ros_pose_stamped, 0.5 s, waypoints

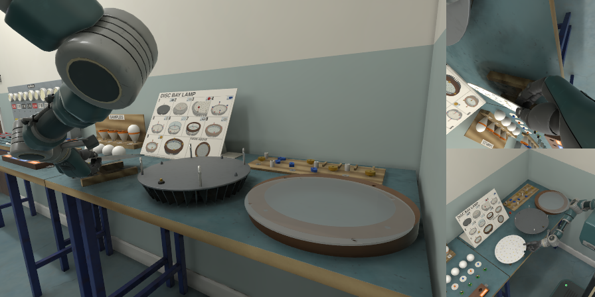R 475 128 103, 81 56 16, 12 10 -99, 0, tips 16 59 120, 23 72 125, 6 74 124, -10 43 56, -22 42 51. Base. Camera 76 -585 249, 81 55 -21, 55 -83 -5
pose: {position: {x: 0.4746, y: 0.1281, z: 0.1027}, orientation: {x: -0.574, y: 0.304, z: -0.350, w: 0.675}}
gripper: {position: 0.0000}
thumb: {thumb_x: 0.0162, thumb_y: 0.0588, thumb_z: 0.1199}
index: {index_x: 0.0229, index_y: 0.0718, index_z: 0.1246}
middle: {middle_x: 0.0064, middle_y: 0.0739, middle_z: 0.1243}
ring: {ring_x: -0.0103, ring_y: 0.0428, ring_z: 0.0560}
little: {little_x: -0.0220, little_y: 0.0416, little_z: 0.0510}
base: {forward: 0.0000, left: 0.0000, turn_left: 0.000}

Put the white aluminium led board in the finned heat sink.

pose: {position: {x: 0.4796, y: 0.0626, z: 0.1701}, orientation: {x: -0.543, y: 0.303, z: -0.374, w: 0.688}}
thumb: {thumb_x: 0.0192, thumb_y: 0.0880, thumb_z: 0.1001}
index: {index_x: 0.0218, index_y: 0.0539, index_z: 0.1197}
middle: {middle_x: 0.0060, middle_y: 0.0558, middle_z: 0.1183}
ring: {ring_x: -0.0107, ring_y: 0.0423, ring_z: 0.0558}
little: {little_x: -0.0216, little_y: 0.0416, little_z: 0.0509}
base: {forward: 0.0000, left: -0.0001, turn_left: 0.000}
